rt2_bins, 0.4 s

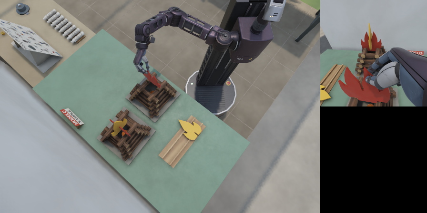R 256 -592 320, 53 46 -72, 65 -76 0, 2, tips 13 31 104, 20 45 106, 5 46 105, -9 36 47, -18 35 42. Base. Camera 756 -525 1225, -31 0 -95, 1 100 0

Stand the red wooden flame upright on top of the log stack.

0 128 128 121 129 106 130 255 127 127 129 128 128 128 128 128 128 128 128 128 128 128 128 128 128 128
